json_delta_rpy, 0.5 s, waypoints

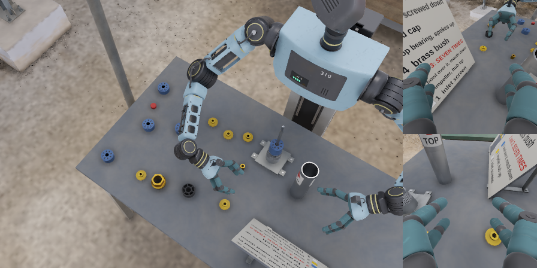R 478 -64 121, -14 86 -49, 99 16 0, 65, tips 19 -41 131, 19 41 131, -19 41 131, -19 -41 132. L 425 253 222, 49 -72 -50, -83 -56 0, 112, tips 19 66 131, 19 -66 131, -19 -66 131, -19 66 131. Base. Camera 923 154 1477, -35 -28 -89, -58 82 -3

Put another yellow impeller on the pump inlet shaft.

{"right": {"position": {"x": 60.2, "y": 7.0, "z": -51.0}, "rotation": {"roll": -0.4, "pitch": -0.4, "yaw": -10.1}, "thumb": {"thumb_x": 0.0, "thumb_y": -0.7, "thumb_z": -0.1}, "index": {"index_x": 0.0, "index_y": -0.1, "index_z": 0.0}, "middle": {"middle_x": 0.0, "middle_y": -0.6, "middle_z": -0.2}, "ring": {"ring_x": 0.0, "ring_y": 0.5, "ring_z": -0.4}}, "left": {"position": {"x": -0.1, "y": 0.5, "z": 0.0}}, "base": {"forward": -0.2, "left": 0.0, "turn_left": 0.0}}
